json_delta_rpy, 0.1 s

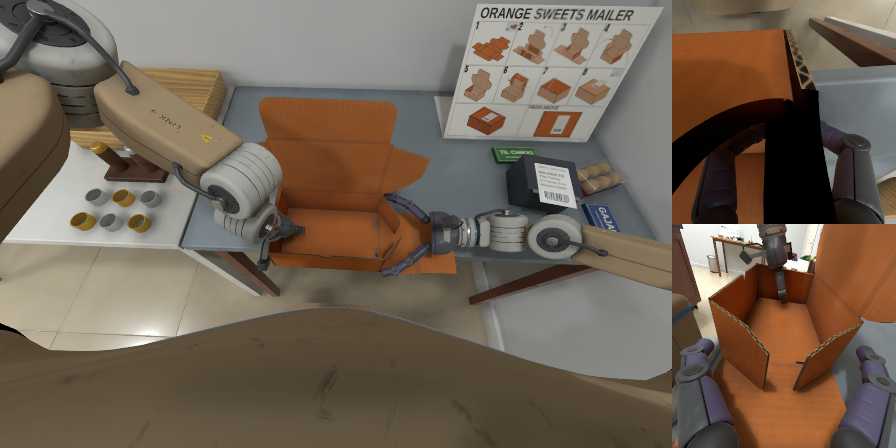R 312 -96 844, 6 96 -25, 99 -3 13, 126, tips 0 -87 138, 0 90 136. L 327 141 802, 34 1 -94, 2 100 1, 4, tips 0 13 129, 0 -9 129. Base. Head 3 63. Camera 83 1 1336, 45 2 -89, 4 -100 0

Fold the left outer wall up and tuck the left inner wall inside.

{"right": {"position": {"x": 0.2, "y": -18.1, "z": 1.5}, "rotation": {"roll": -1.7, "pitch": 2.9, "yaw": 0.2}, "thumb": {"thumb_x": 0.0, "thumb_y": -3.9, "thumb_z": -3.0}, "index": {"index_x": 0.0, "index_y": 2.5, "index_z": -1.2}}, "left": {"position": {"x": 0.0, "y": -0.1, "z": 0.3}, "grip": 0.00}}
